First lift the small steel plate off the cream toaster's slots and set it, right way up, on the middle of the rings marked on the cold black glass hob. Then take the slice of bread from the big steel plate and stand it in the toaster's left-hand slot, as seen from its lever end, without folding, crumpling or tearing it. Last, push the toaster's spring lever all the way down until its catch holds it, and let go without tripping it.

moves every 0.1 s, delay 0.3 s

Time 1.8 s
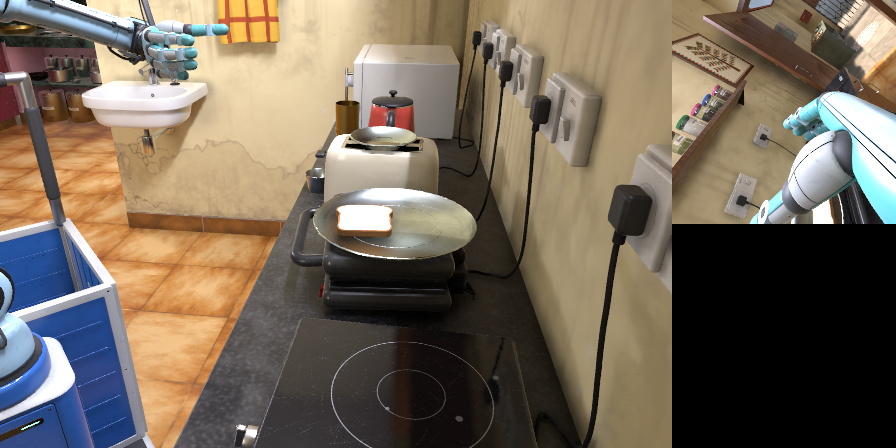C526 R437528505597492475476509403114t518487647i525624648m505625649r485625645l467623622e337507458

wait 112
Ri501500500r500496501
Ri502500500m501500500r500473498l501485506
Ri503500500m502500500r501432476l505449504
Rm503500500r503430446l509426476
Rm502500500r503454439l507441448
Rr502487457l504473448
Rl500498470
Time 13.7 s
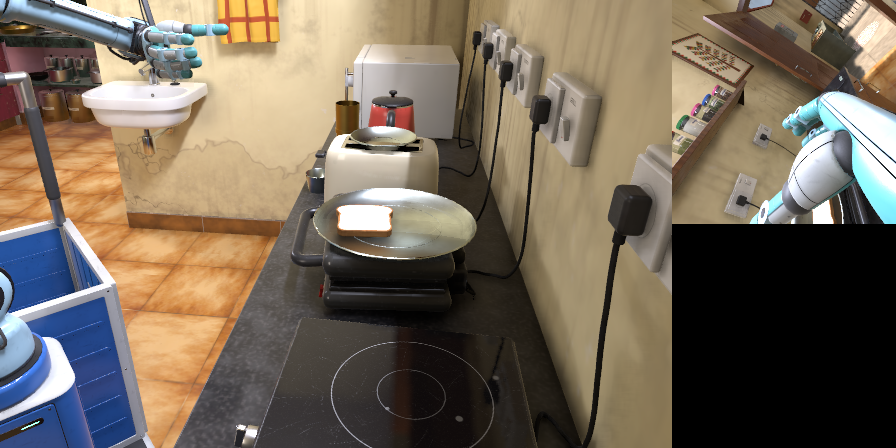C526 R437528505597492475476509403114t518487647i527624649m506625649r484575635l469589630e337507458

Rr500501496l500501492
Rr500500498l501500498
R501501501499499501500t500502501i500496501m500498500l501501498
R504503503496498503500t500505501i500492501m500494500
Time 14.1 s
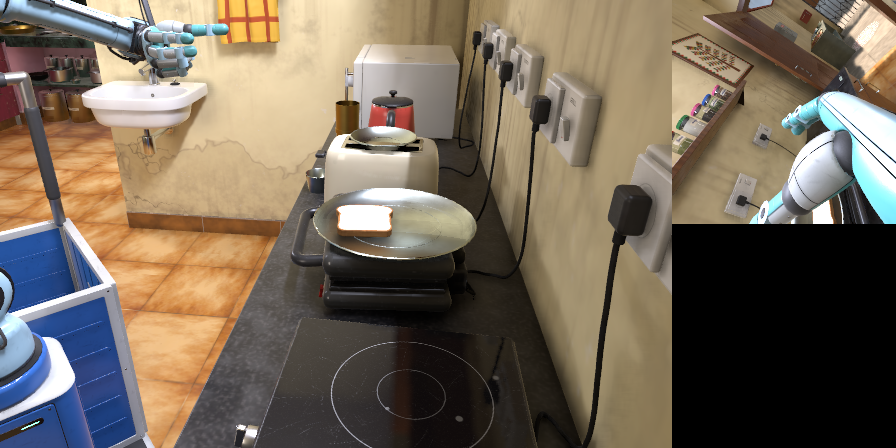C526 R437528505597492475476509403114t518487647i528624648m508625649r488548580l474546573e337507458

R509507506491495505500t500509501i500489501m500491500l500501498
R515512510486492509500t500511501i500489500m500490500
R520516514481489512500t500510500i500490499m500489500
R523519517478486515500i500490499m500489500
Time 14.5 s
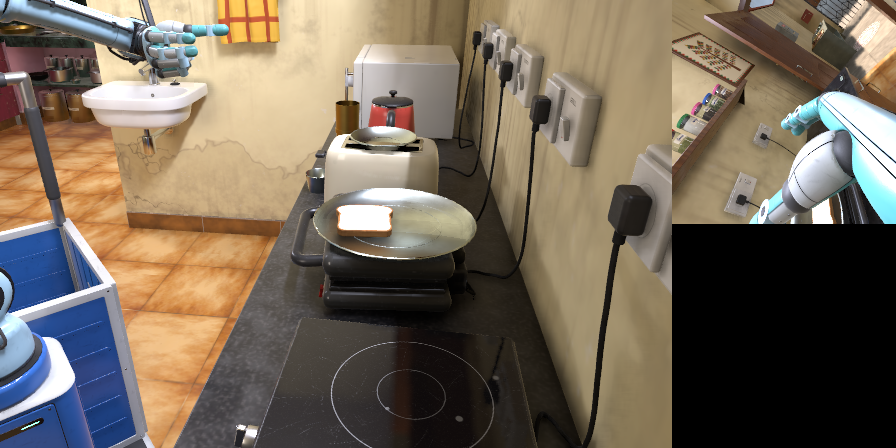C526 R438528506597493476477506403112t518490648i528618650m507621649r488547578l475547572e337507458

R525520518476485516500i500490500m500489500
R526521519475484516500t500501498i500490500m500489500
R526521520474484516500t500504500i500489500m500489500
R527522520474484517500t500508500i500489500m500489500
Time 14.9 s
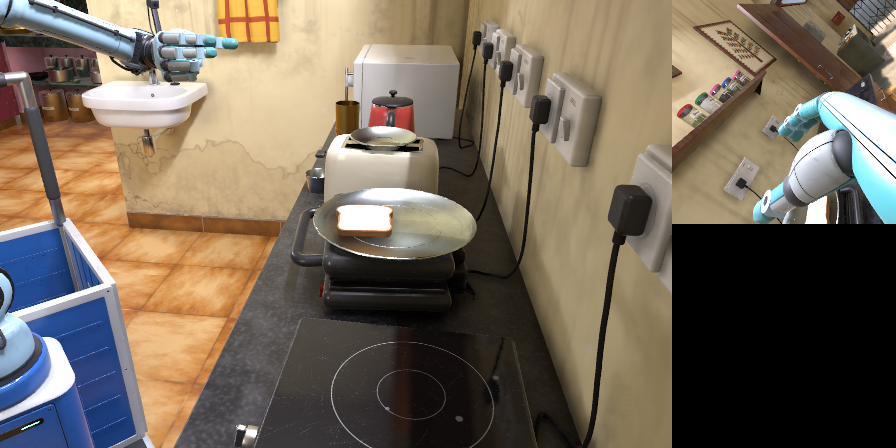C526 R445534511599504490491481402084t518502648i528603649m507606649r488547578l474547571e337507458

R527521521474484517500t500510500i500489500m500489500
R527521521474484517500t500512500i500489500m500489500
R527520521474484517500t500512500i500489500m500489500
R527520521474484516500t500512500i500489500m500489500
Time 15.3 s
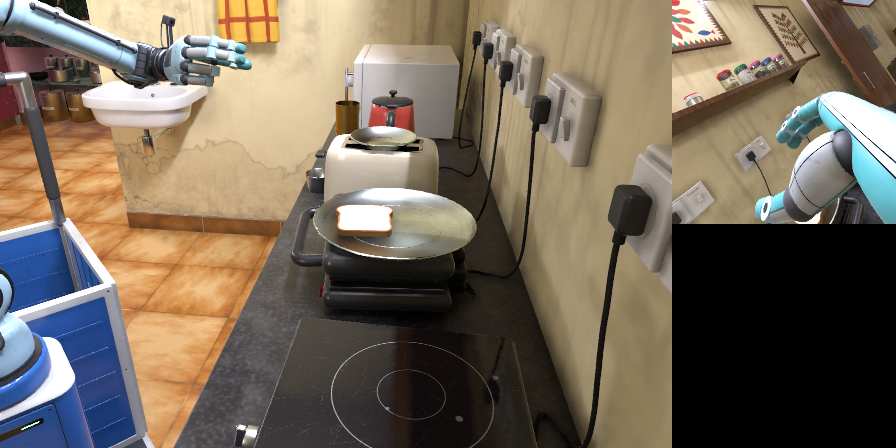C526 R454542518598521503512455412064t518509648i528589649m507592649r488547578l474547571e337507458

R527520522475484516500t500511500i500495500m500490500
R527520522475484517500t500511500i500496500m500495500
R527520523475484517500t500511500m500496500
R528520523474484517500i501500500m500499500
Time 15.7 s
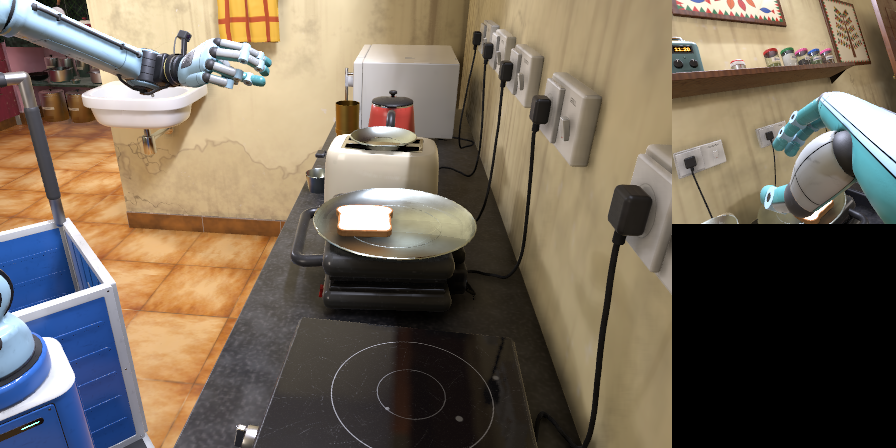C526 R461548524592537510532439428039t518521648i528577649m507580649r488547578l474547571e338507457

R528520524474484516500t500508498i500495499m500494498r500501499l501500499
R528520524475484516500t500501500i500499500m500499500r500501500l501500500
R528520524475484516500t500503500r500500501
R527519523476485516500t500506499i499498499m500499499r501500500l500500499
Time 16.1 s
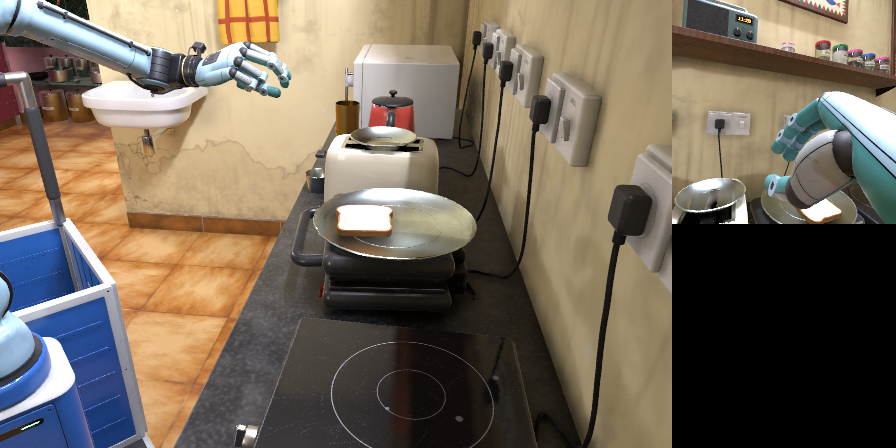C526 R469556532582556511554430454024t518533648i528575649m507575649r488547578l474547571e340508459

R526517522478486515500t501517496i499493498m500493497r500500497l500500497
R521514519482488512500t500499500i500501500m500501500r500500501l500499500
R516511515486490509500t499495501r500500501l500500501
R510506509r500500502
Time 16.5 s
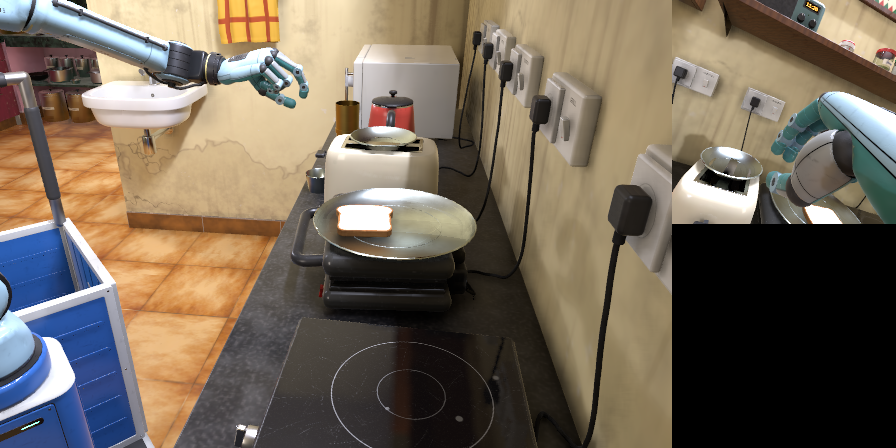C526 R478564540568573505573433486012t519541646i528571648m507571647r488548577l475547570e345508463

hold
Rt500499501
hold
hold
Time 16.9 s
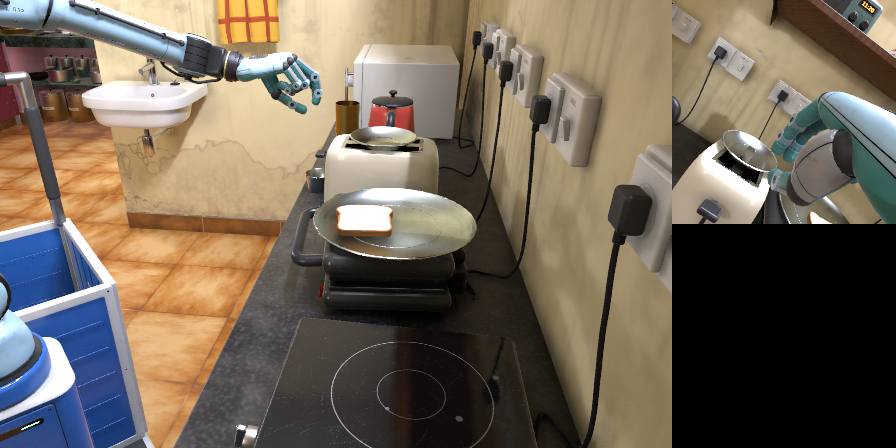C526 R482567543562579501579438500019t518537647i528574649m507574649r488548578l474547571e349509465

hold
hold
hold
hold
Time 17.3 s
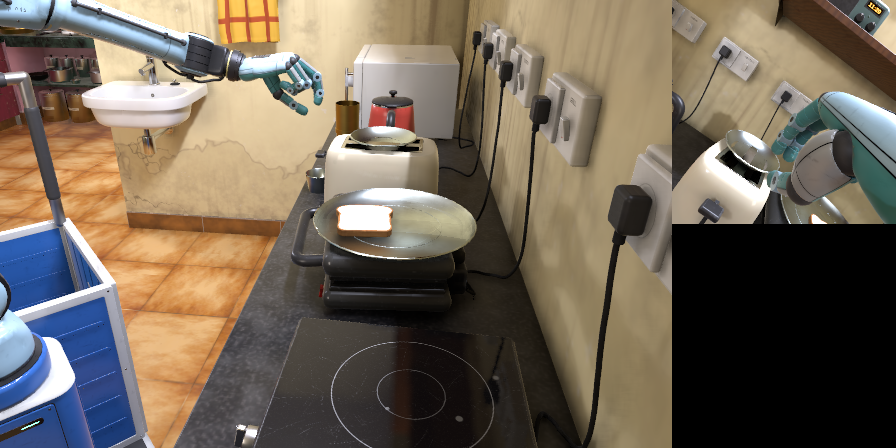C526 R482567543562579501579438501020t518536648i528574649m507574649r488548579l474547571e349509465

hold
hold
R508507502500501500500
R516514503
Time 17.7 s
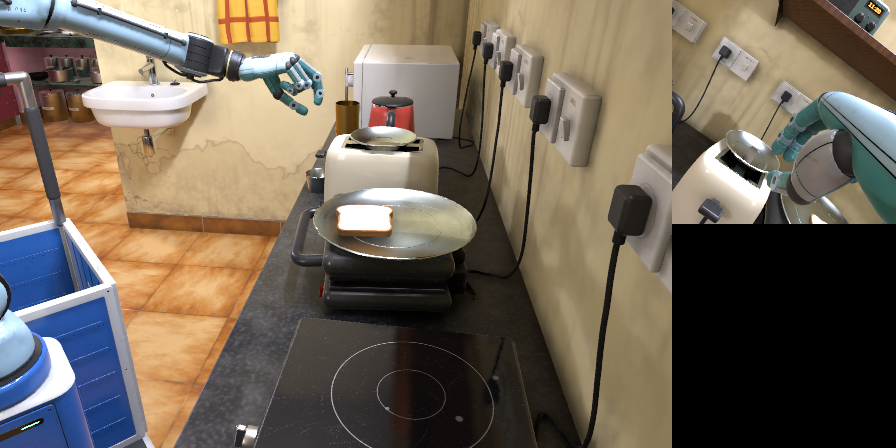C526 R482567543562579501579438501020t518536648i528574649m507574649r488548579l474547571e349509465

R526522505500503501500
R532526506500503500500
R536529507500504500500
R537530507
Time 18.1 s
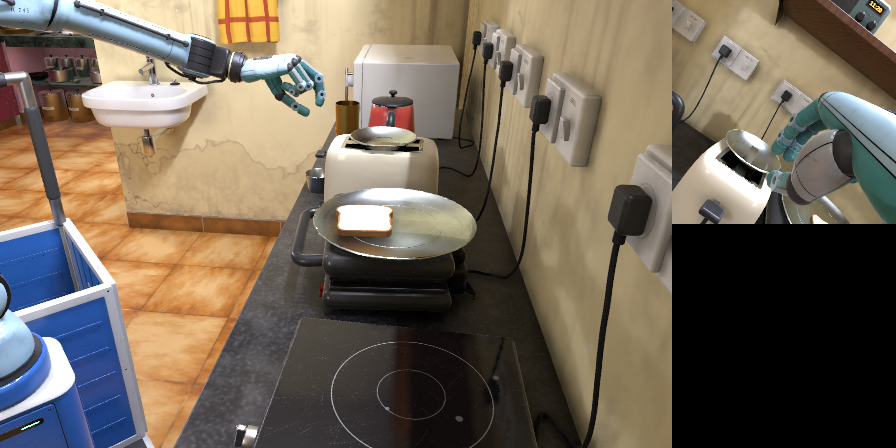C526 R486570544562579500579438500020t518536648i528574649m507574649r488548579l474547571e352510468

R536528507500503499500
R535526506500503499500
R531519504
R526512502
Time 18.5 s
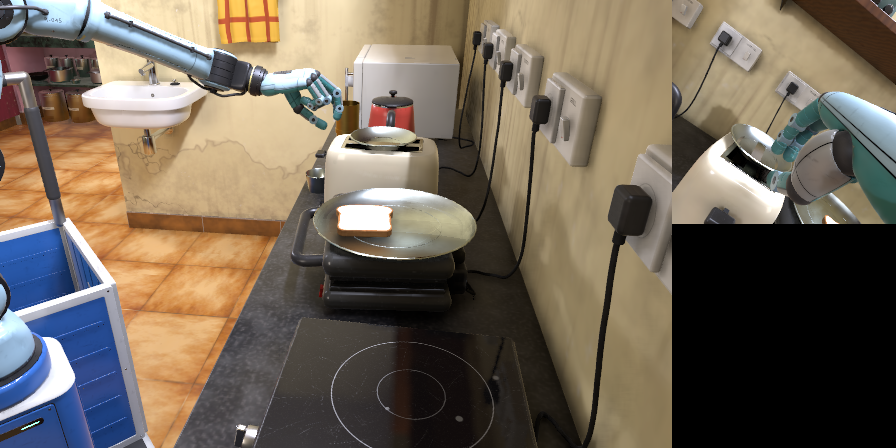C526 R496578546561579498579439497020t518536648i528574649m507574649r488548579l474547571e362514476

R520506500
R516503499
R510501499500500500500
hold
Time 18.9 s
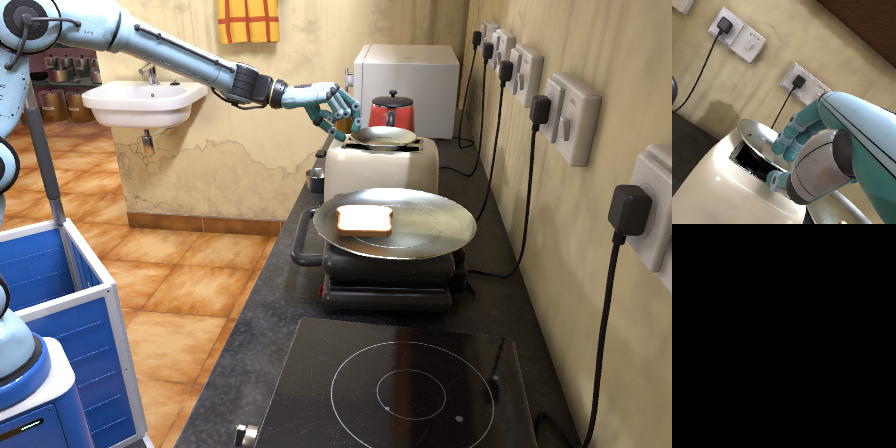C526 R506584548561579497579438496020t518536648i528574649m507574649r488548579l474547571e370518481

hold
R501500500
hold
hold
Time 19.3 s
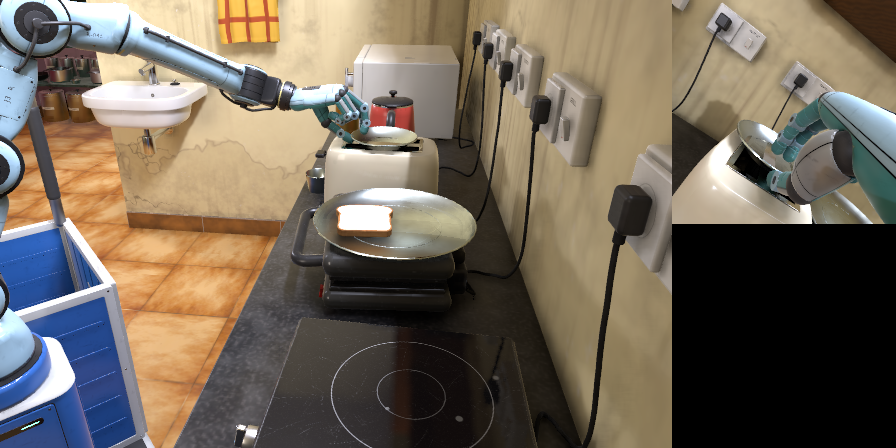C526 R509584547561579497579439496019t518537648i528574649m507574649r488548579l474547571e372519481

hold
R499501500t500504500i500498501m500497501
R499502500t500506500i500496500m500496500
R498502500i500495500m500495500
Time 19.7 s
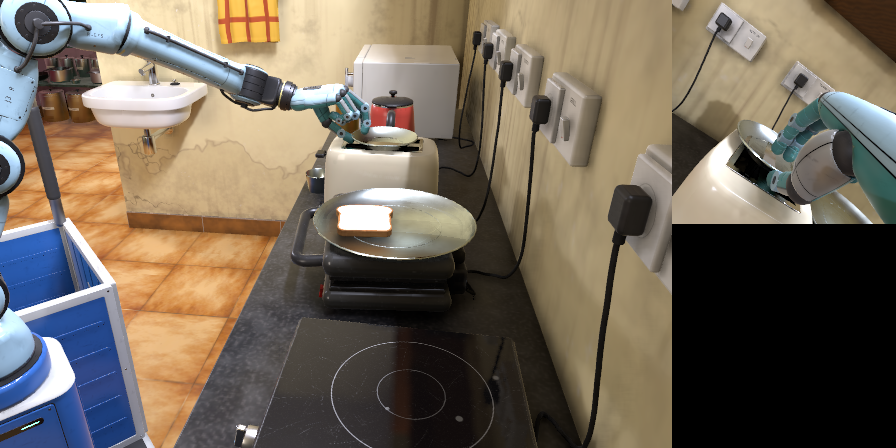C526 R509584547561579497579439496019t518537648i528574649m507574649r488548579l474547571e372519481

R498502500t500505500i500494500m500494500
R498502500t500505500i500495500m500495500
R498502500t500505500i500495500m500495500
Rt500506500i500494500m500494500
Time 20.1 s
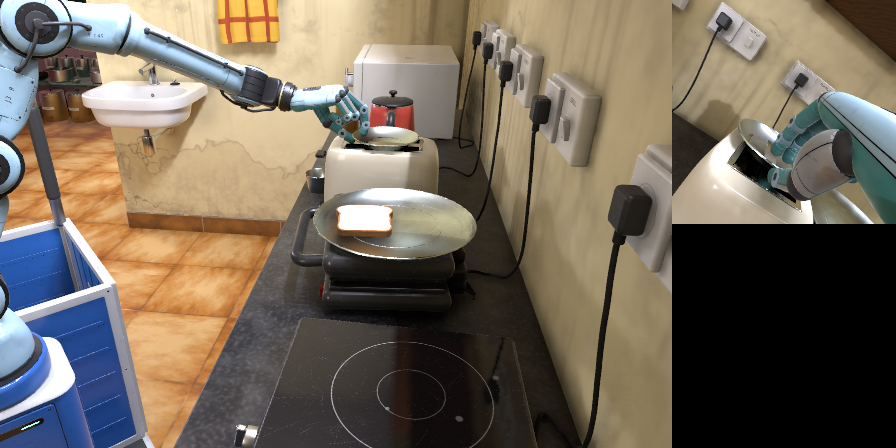C526 R509585547561579497579439496010t518542648i528570649m507570649r488548579l474547571e371519481

R499501500t500501500i500495500
Rt501507498i499497499m500497498r500500499l501500499
Rt501514495i498495497m499495496r500500497l501500497
Rt502521492i498493496m499492495r500500496
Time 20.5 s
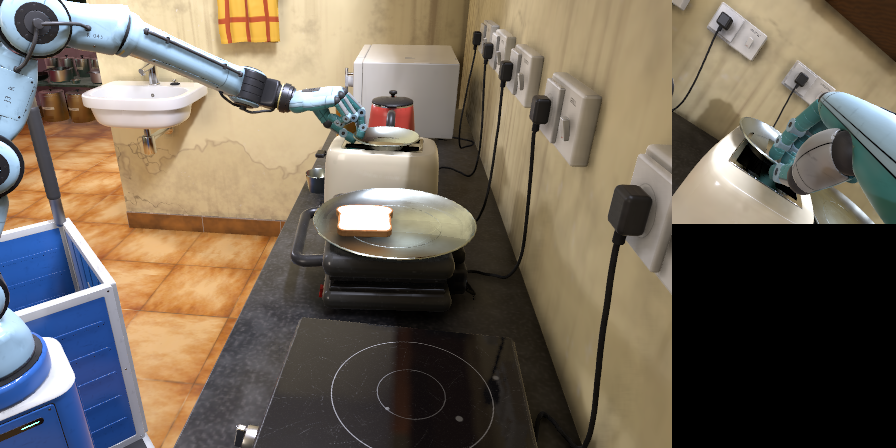C526 R508585547562579497579438496001t518546649i529565650m508565650r488548579l474547571e371519481

Rt502519492i498492496l501500497
Rt502519493i498490496m499490495r500500497l501501497
Rt502518493r500500497l501501497
Rr500500497l500501497
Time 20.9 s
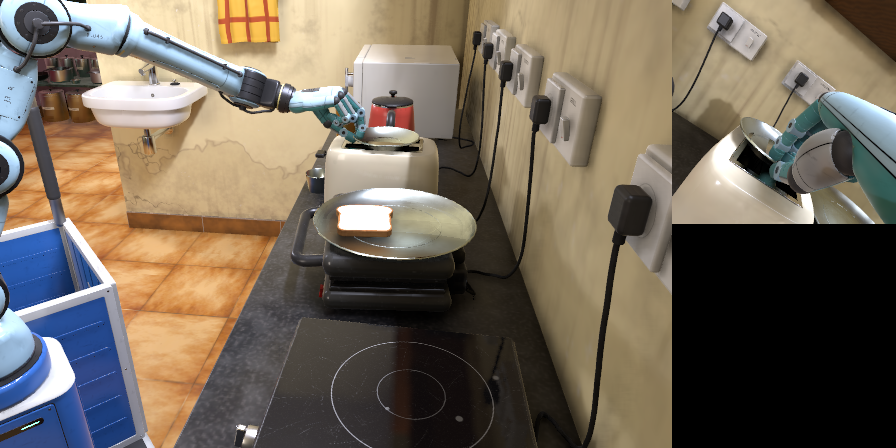C526 R508586547562579497579438496000t518548648i528565649m507565649r488548575l475547568e371519481

R500499500r500501497l500500497
R497491501500500496500r500501497l500500497
R494480501499500492500
R490466497499501486500r499501497l500501498
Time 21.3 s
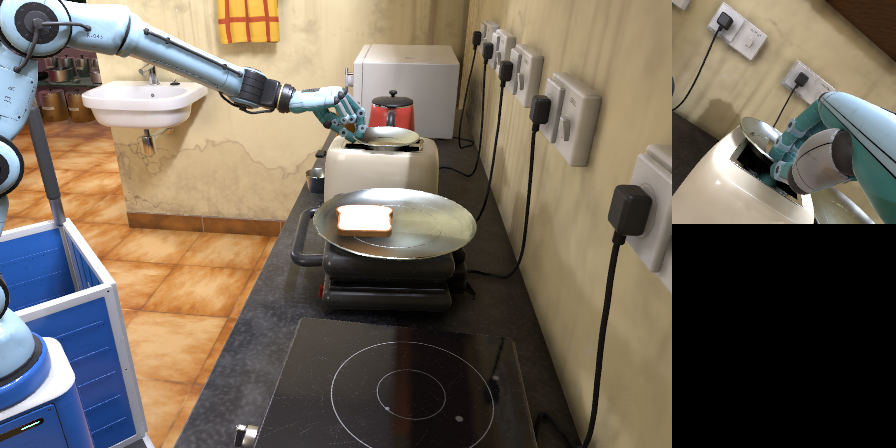C526 R508586547562579497579438496000t518548648i528564649m507564649r489548572l475548565e371519481

R489457491499501482500
R493460472499502482500
R500470452499503485500m500490495r500502499l500501499
R508483432499504490500
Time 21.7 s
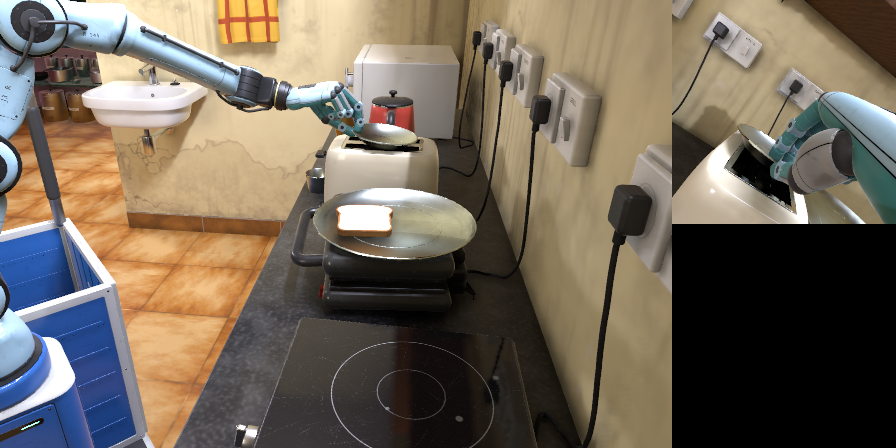C526 R506577546570571495571430496000t518548647i528565649m507565649r488549568l474549561e368517480

R513494421499505494500
R515500416499506497500
R515503414499506498500
R514503413500506498500
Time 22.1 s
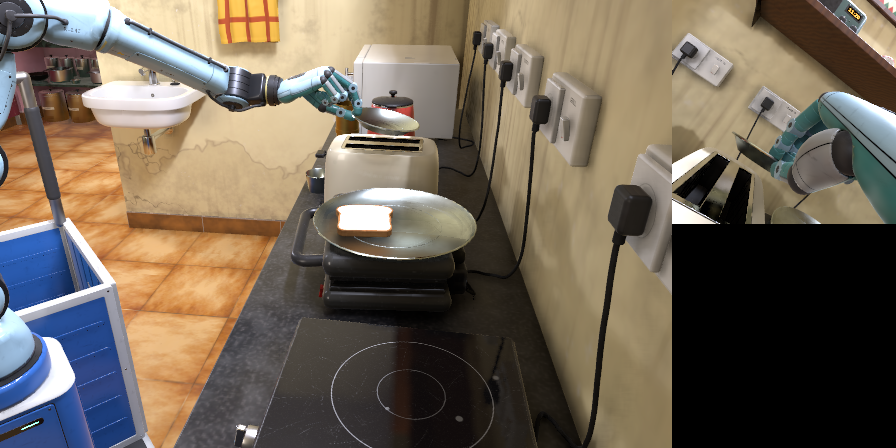C526 R507570532579562493561421495000t518549647i528565649m507565649r488551567l474550561e364514472

R513504413500506498500
R511505412500507498500
R509505413499507499500
R505506412499507499500
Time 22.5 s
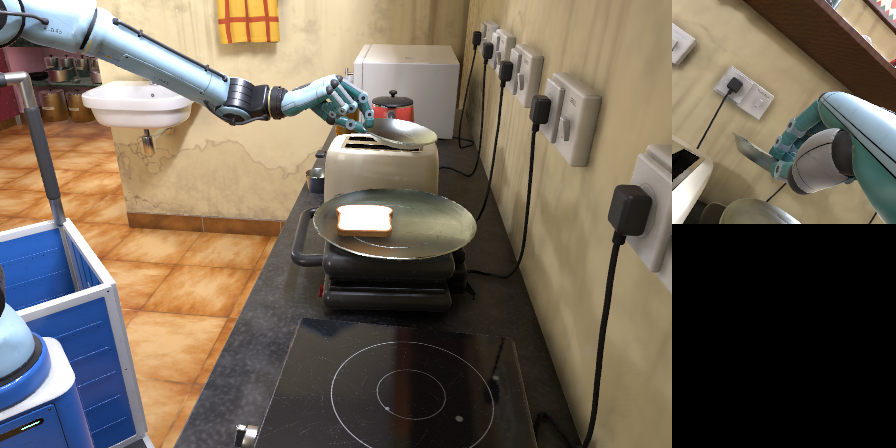C526 R513570505579560488559420491000t518549647i528565649m507565649r488551567l474550561e362513463

R503507412499506499500
R499507412500506499500
R495508412500506499500
R492508413500507499500
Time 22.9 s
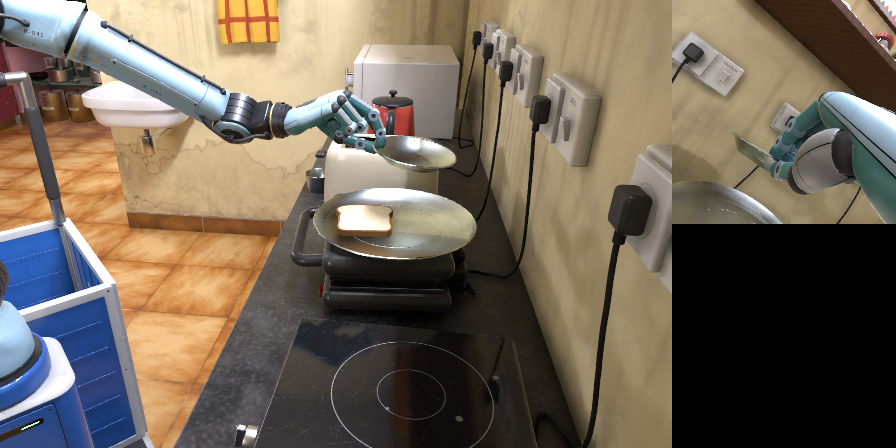C526 R516572474579558482557419487000t518549647i528565649m507565649r488551567l474550561e361512456

R488509413499507499500t502516494m499489494r500501499
R485510414499507499500e495496483
R482510414499507500500
R481511415500507500500
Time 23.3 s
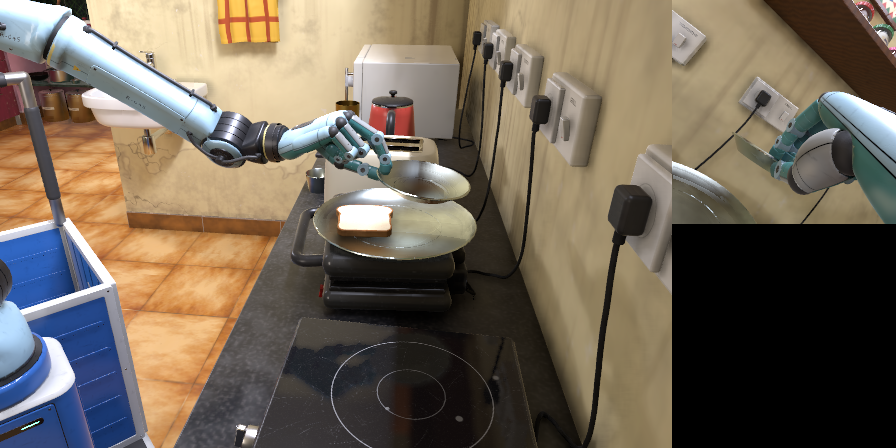C526 R514575447578558477555418484000t518549647i528565649m507565649r488551567l474550561e359511450

R480511415500507500500
R481516418500507500500
R483522422500506501500
R487533432500505501500
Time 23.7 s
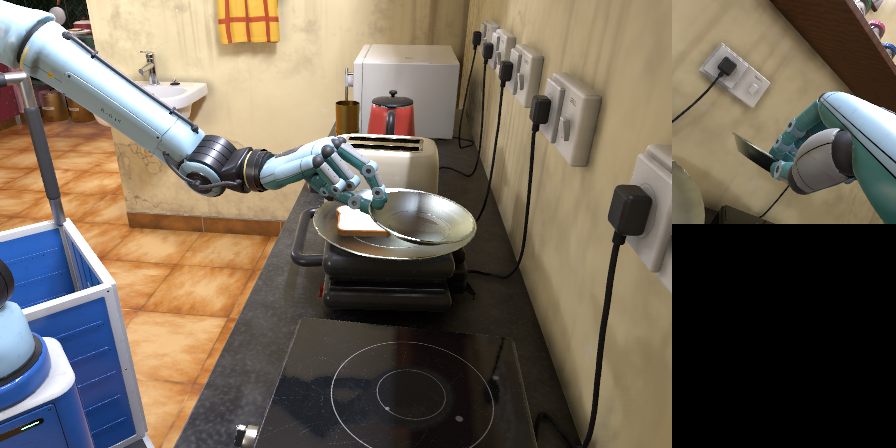C526 R510578423577558473554418481000t518548647i528565649m507565649r488551567l474550560e357510445

R493543443501504502500
R498551457501504502500
R503554470501503503500
R505550481
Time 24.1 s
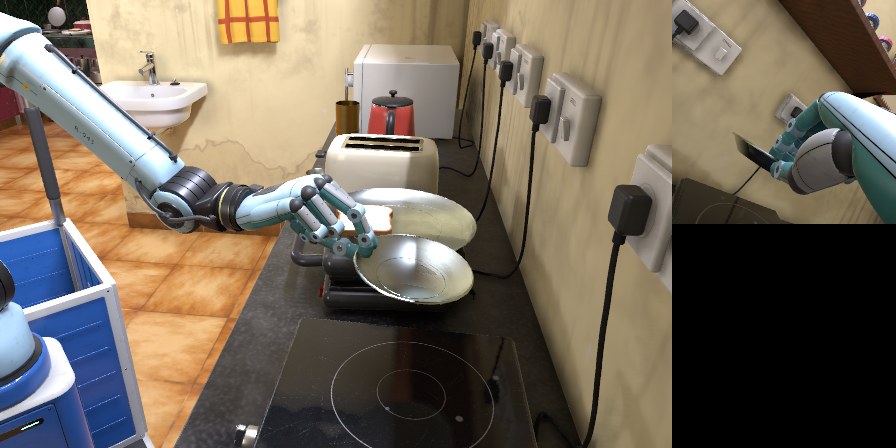C526 R505585399575558469554419478000t518548647i528565649m507565649r488551567l474550560e361512439

R506542490500501502500
R504528495
R502516498
R501506499
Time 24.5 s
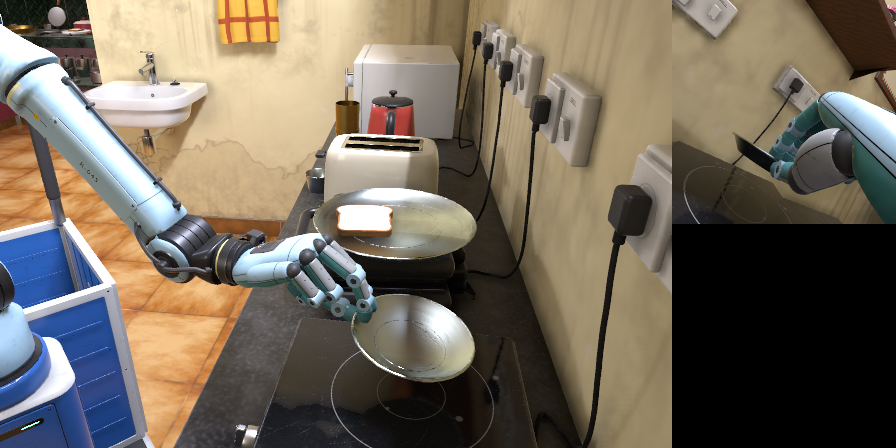C526 R506601389572561468556421475000t518548647i528565649m507565649r488551567l474550560e372516434

hold
hold
hold
hold
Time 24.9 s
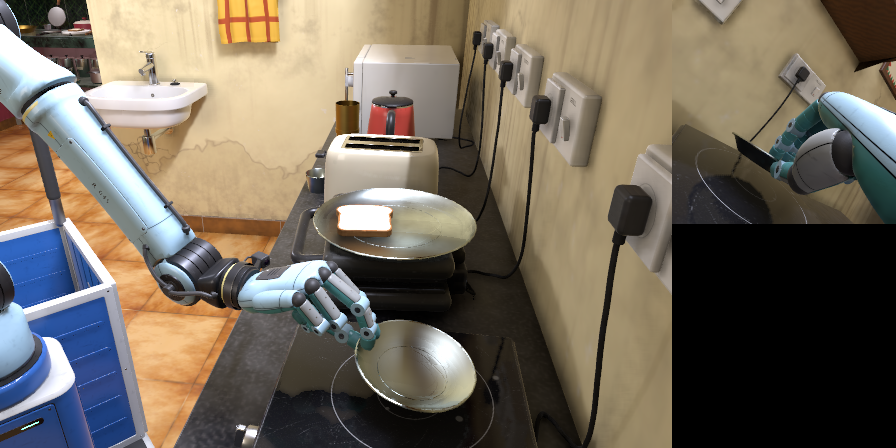C526 R507607388572561467556421475000t518548647i528565649m507565649r488551567l474550560e375518433

hold
hold
hold
hold
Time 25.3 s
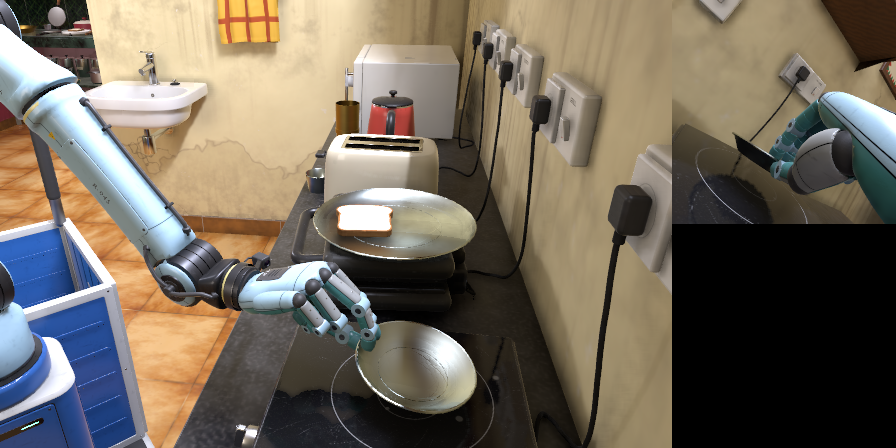C526 R507607388572561467556421475000t518548647i528565649m507565649r488551567l474550560e375518433

hold
Rt501515495i498489496m500488494
hold
hold
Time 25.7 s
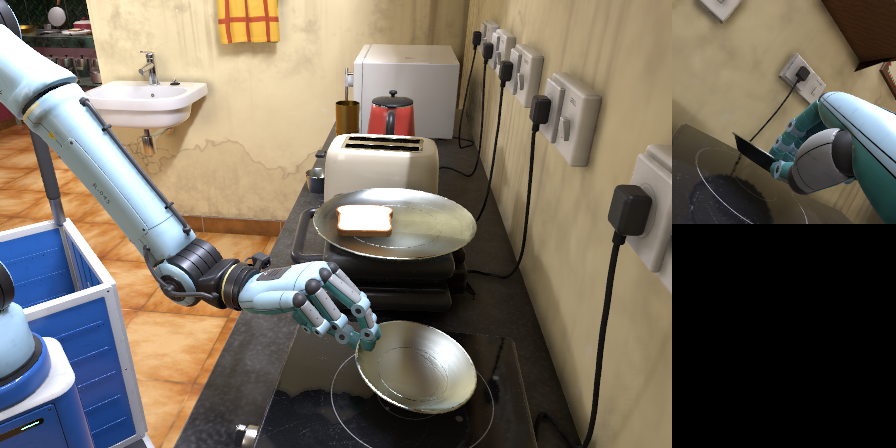C526 R507607388572561467556421475000t518548647i528565649m507565649r488551567l474550560e375518433

hold
hold
hold
hold
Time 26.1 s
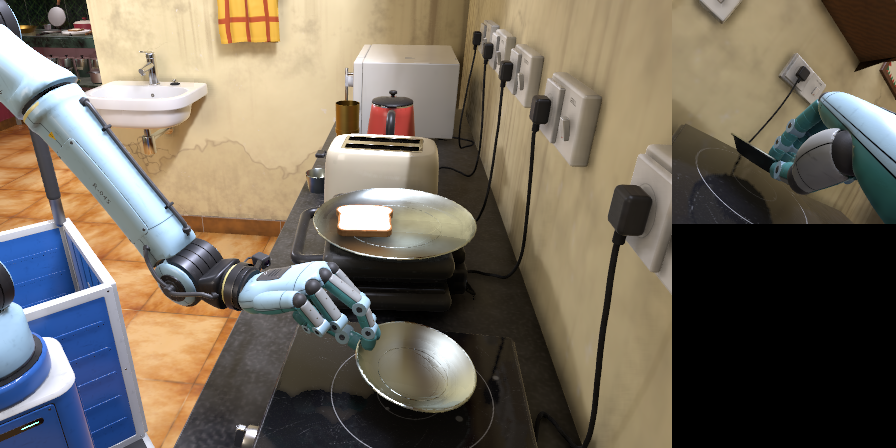C526 R507607388572561467556421475000t518548648i528564649m509564649r488551567l474550560e375518433

hold
hold
hold
hold
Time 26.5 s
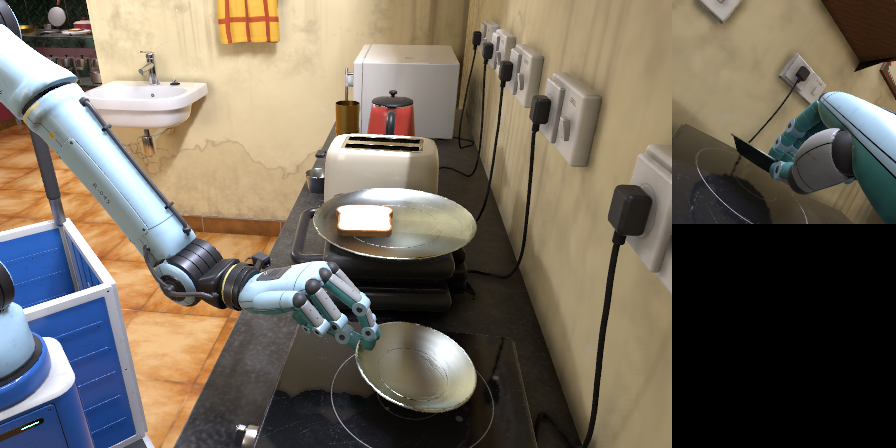C526 R507607388572561467556421475000t518548648i528564649m509564649r488551567l474550560e375518433

hold
hold
hold
hold
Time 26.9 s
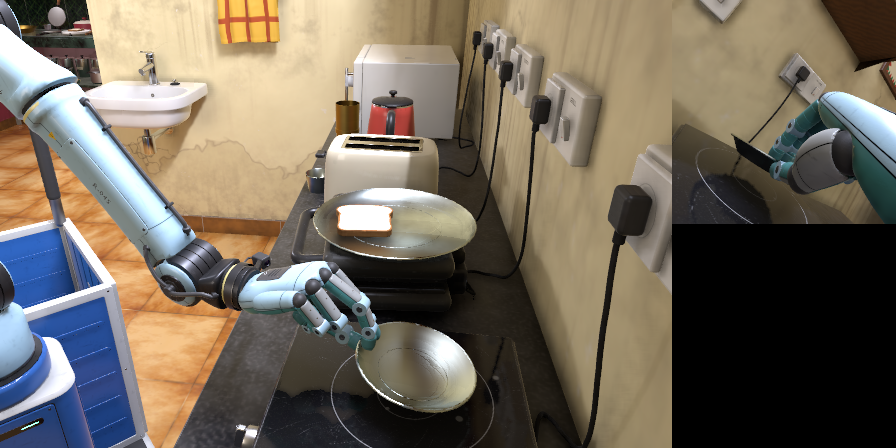C526 R507607388572561467556421475000t518548648i528564649m509564649r488551567l474550560e375518433

hold
hold
Rt502517494i498491496
hold
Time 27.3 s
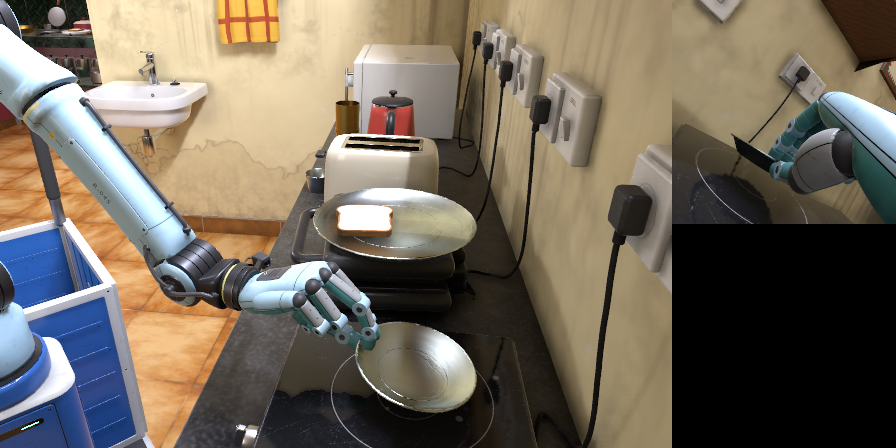C526 R507607388572561467556421475000t518548648i528564649m509564649r488551567l474550560e375518433

hold
hold
hold
hold
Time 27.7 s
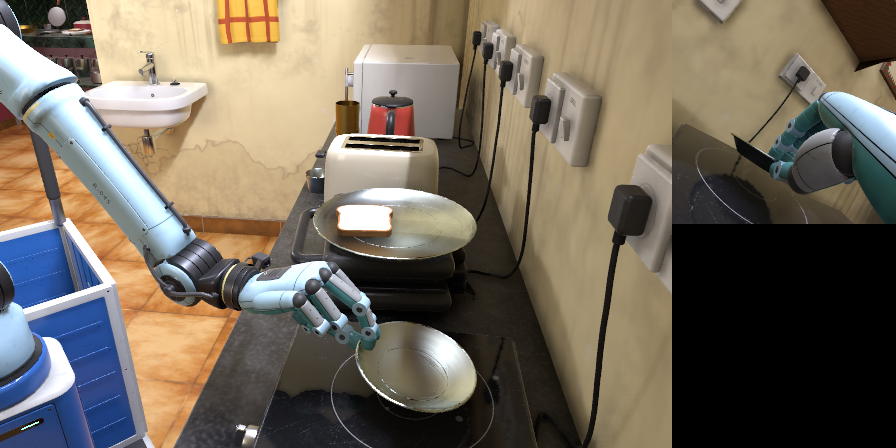C526 R507607388572561467556421475000t519548648i529564649m509564649r488551567l474550560e375518433

hold
hold
hold
hold
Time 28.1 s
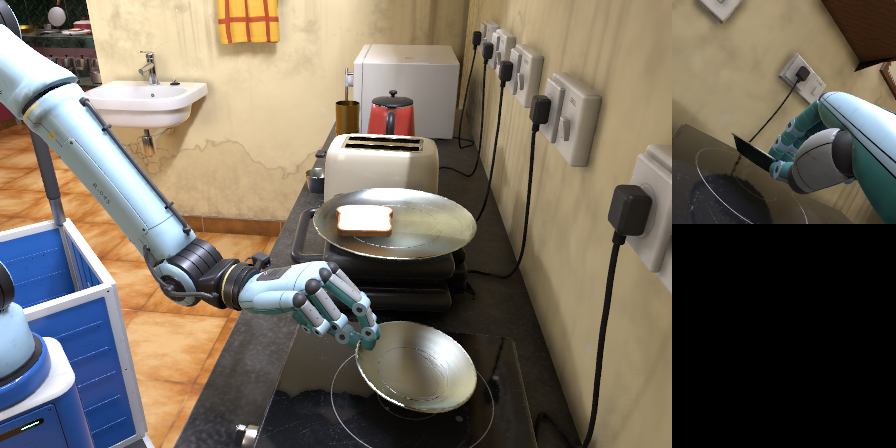C526 R507607388572561467556421475000t519548648i529564649m509564649r488551567l474550560e375518433

hold
hold
hold
hold
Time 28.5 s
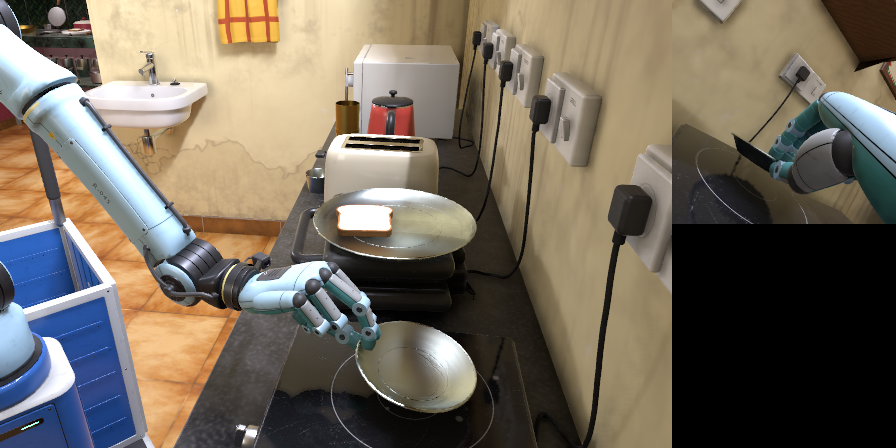C526 R507607388572561467556421475000t519548648i529564649m509564649r488551567l474550560e375518433

hold
hold
hold
hold
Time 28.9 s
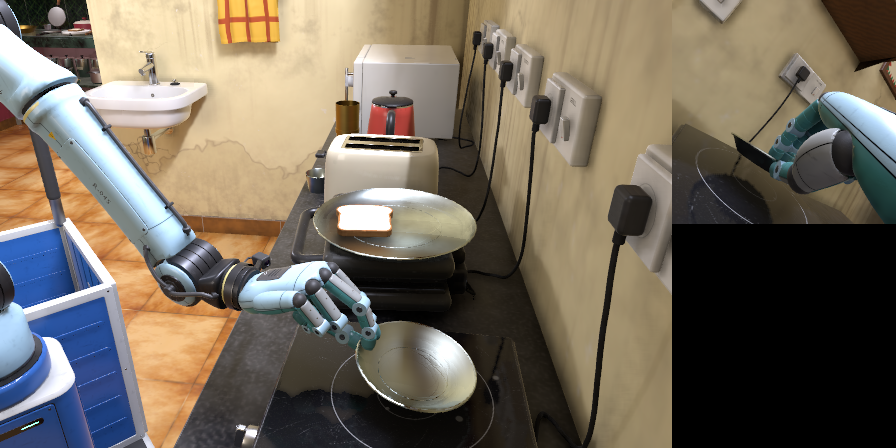C526 R507607388572561467556421475000t519548648i529564649m509564649r488551567l474550560e375518433

Rt502516494m497488493
hold
R500502500501500502500
R500508499503500505500
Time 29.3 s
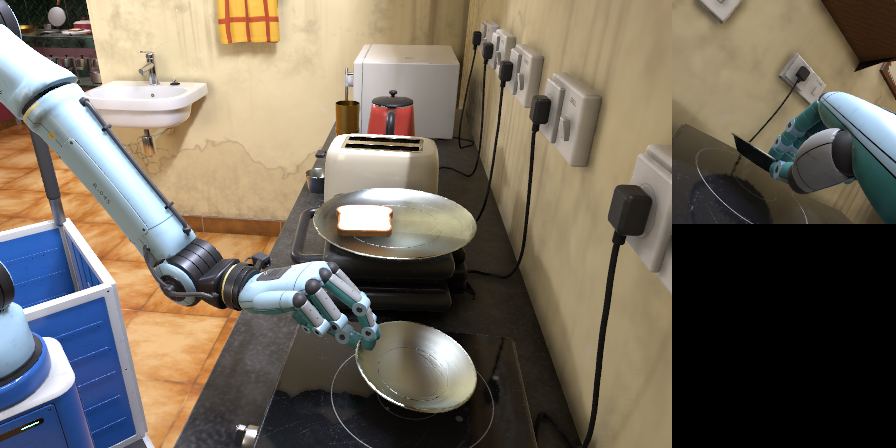C526 R507607388572561467556421475000t519548648i529564649m509564649r488551567l474550560e375518433

R500514499505500509500
R500518499506500512500
R500519499506500513500
R500518499506500513500
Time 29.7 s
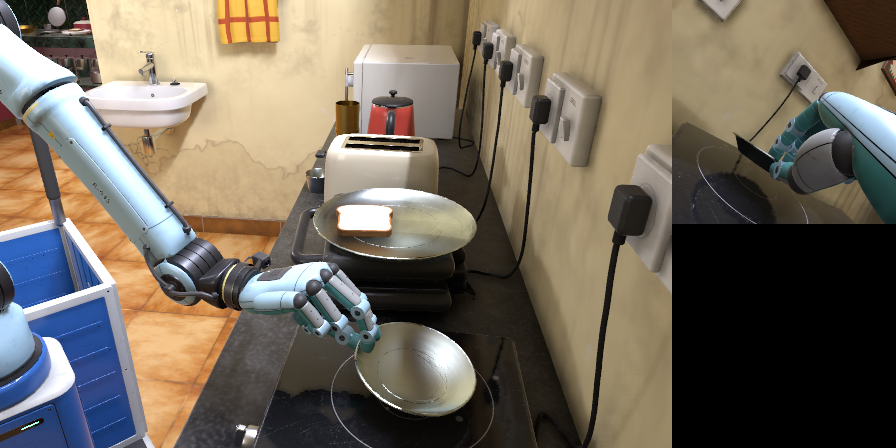C526 R507608388570564468558423474000t518548648i529564649m506564649r488551567l474550560e375518433

R500516499505500510500t501517494m501490494
R500510499503500507500
hold
hold
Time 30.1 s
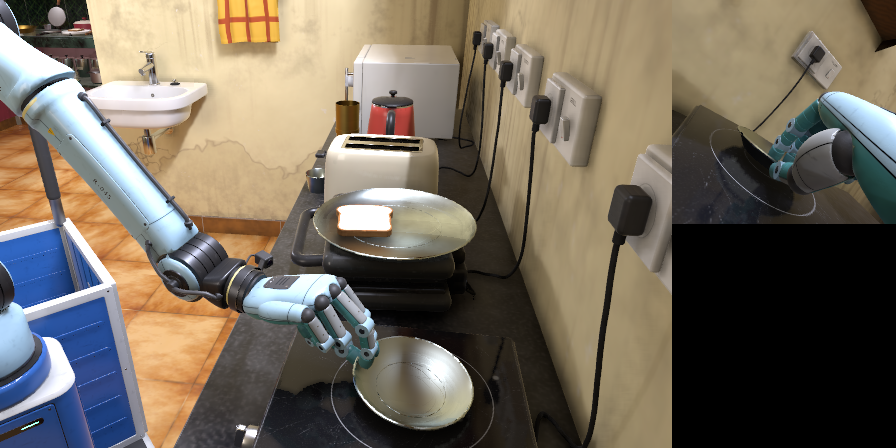C526 R506615388560576473569435469000t518547648i528563649m506563648r488551567l474550560e375517433

hold
hold
hold
R500499500t500514496i498494498m499493497
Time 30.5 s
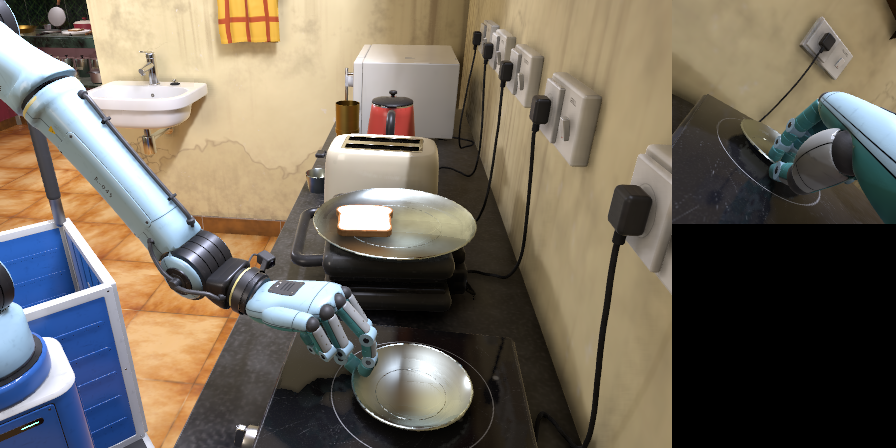C526 R506617388557578474571437468000t519547648i528563649m508563648r488551567l474550560e375517433

R500498500t500505499i499498499m500498499
Rt500499500i500501500m500501500
R500497500
R497496501i500501500m500501500
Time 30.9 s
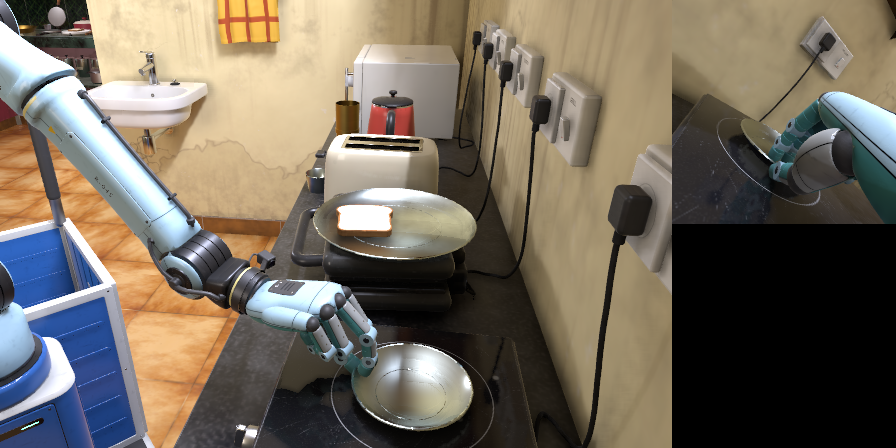C526 R506617388557578474571437468000t519546649i528563649m508563648r488551567l474550560e375517433

R494495503t500500499i500501500m500501500
R488491506t500498500i500503500m500503500
R485488507t500493499i500507500m500507500r500498503l500498502
R487489506t499489499i500510500m500510500r500497504l500499504
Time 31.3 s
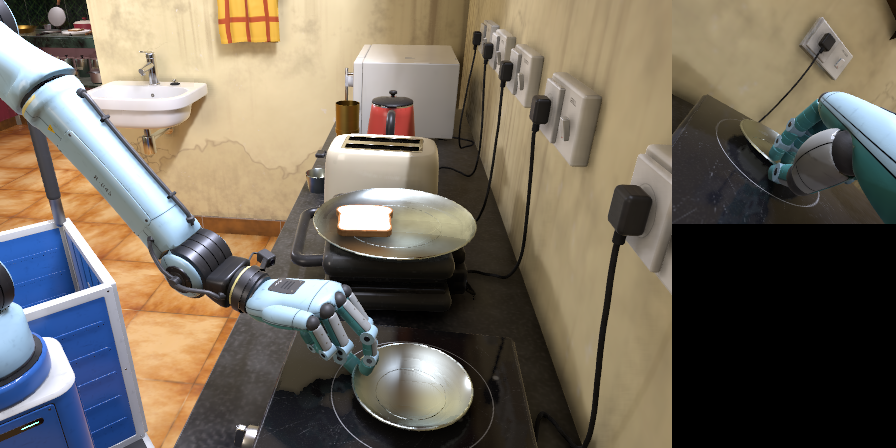C526 R506616388557578474571437468002t519544649i528565649m508564648r488551567l474550560e373517433

Rt499491500i500510501m500510501r500498508l501497505
Rr500499507l501499506
hold
Ri500501500m499501500l500500504
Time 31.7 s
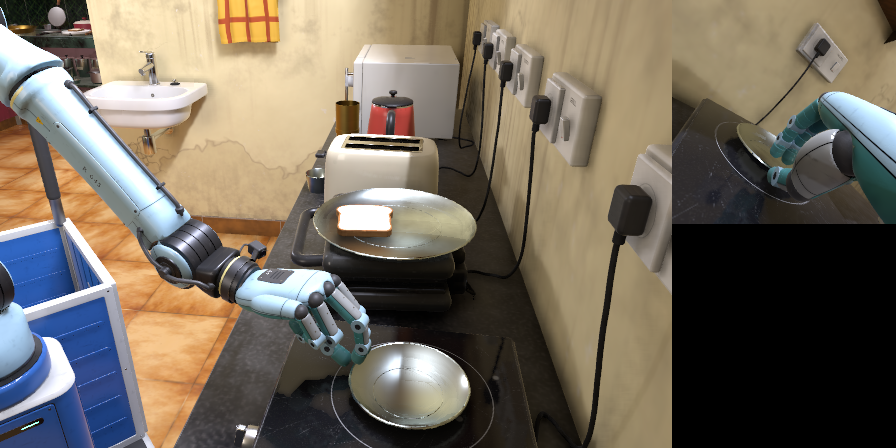C526 R502613390557578474571437468018t518537647i528573649m508573648r488549570l474548563e369515435

Rr500500502
Rt500501500r500500502l500500502
R499498500t500500499i500501500m500501500l501500502
R497490502499501498500t500496500i500504500m500505501r500499502
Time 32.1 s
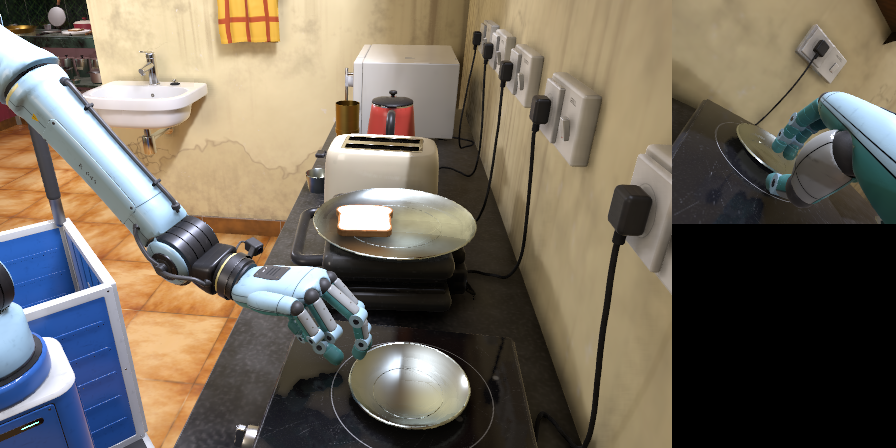C526 R502612390557578474571437468026t518533648i528577649m508577649r488549576l474547569e368515435

R495479503498503496500i500504500m500505500
R491463506496505493500
R489451508495506491500
R488444514494508490500i500501500
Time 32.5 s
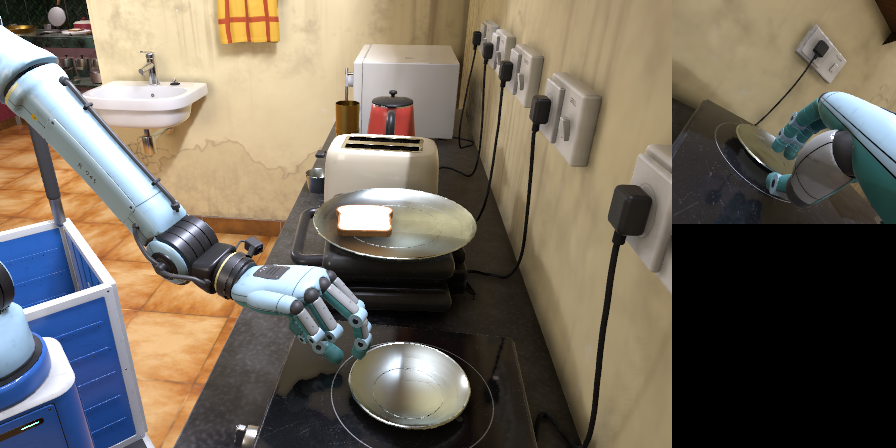C526 R501611390558577474570436468030t518532648i528580649m507580649r488548578l475547571e367514436

R490442522494508490500
R495448534495508492500
R500457546497508495500
R506471557499506498500
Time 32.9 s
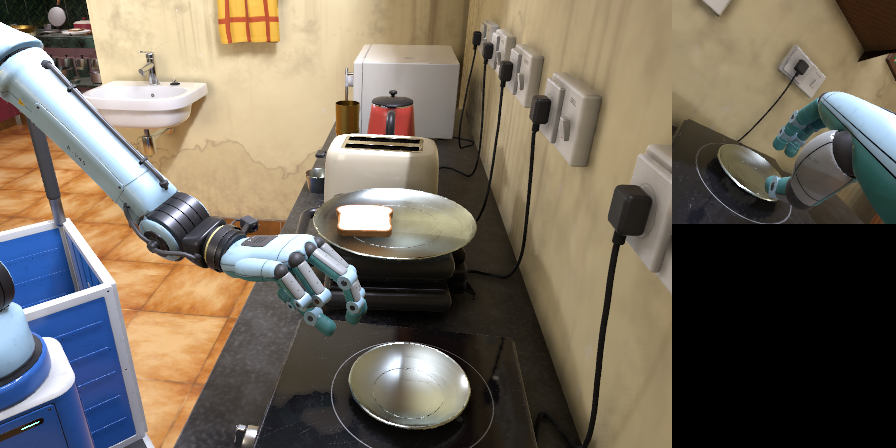C526 R498594394563569464560427467035t517529648i528582649m507582649r488547579l475547571e357511441

R511483563501505500500
R515491565502504502500
R517497566502503503500
R518500567502503504500
